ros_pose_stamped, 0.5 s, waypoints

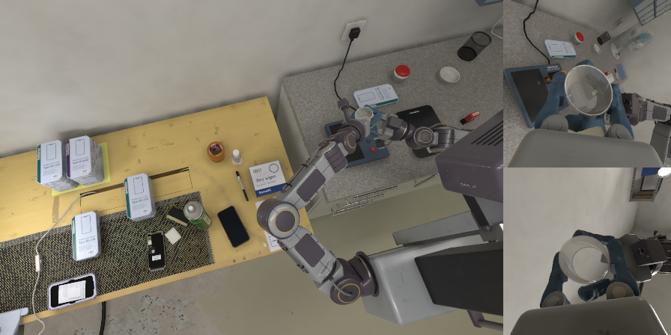R 469 0 1148, 56 82 8, -81 57 -13, 56. L 470 -3 1154, 53 -76 -38, -54 -64 54, 56. Base. Camera 115 441 1913, 34 -8 -94, -24 -97 -1
right_pose: {position: {x: 0.4692, y: 0.0004, z: 1.1476}, orientation: {x: -0.355, y: 0.580, z: 0.299, w: 0.670}}
right_gripper: {position: 0.0563}
left_pose: {position: {x: 0.4702, y: -0.0028, z: 1.1541}, orientation: {x: 0.818, y: -0.139, z: 0.392, w: 0.399}}
left_gripper: {position: 0.0561}
base: {forward: 0.0000, left: 0.0000, turn_left: 0.000}

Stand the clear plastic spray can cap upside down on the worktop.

right_pose: {position: {x: 0.4688, y: 0.0010, z: 1.1477}, orientation: {x: -0.358, y: 0.578, z: 0.301, w: 0.668}}
right_gripper: {position: 0.0442}
left_pose: {position: {x: 0.4703, y: -0.0039, z: 1.1539}, orientation: {x: 0.817, y: -0.138, z: 0.391, w: 0.399}}
left_gripper: {position: 0.0488}
